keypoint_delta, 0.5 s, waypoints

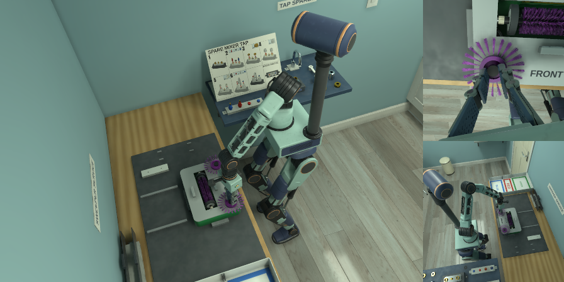R -51 1388 882, -2 100 -1, -56 0 83, 21. Base. Camera 1490, -8 74 66, 99 10 0

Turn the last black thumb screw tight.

R500500500497500504504500495 B500500500
